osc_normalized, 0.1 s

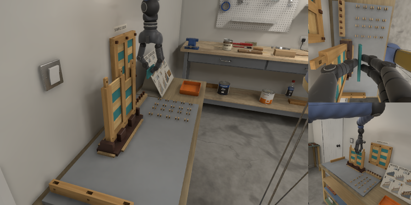R 760 -254 331, -4 1 -100, -100 0 4, 4, tips 0 -14 176, 15 12 178, -15 12 178. Base. Camera 492 643 637, 23 -85 -46, -96 -28 4

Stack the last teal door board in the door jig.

[0.088, 0.089, 0.069, 0.000, 0.000, 0.000, 1.00, 0.000, 0.000, 0.000, 0.000, 0.000, 0.000, 0.000, 0.000, 0.000, 0.000, 0.000, 0.000]
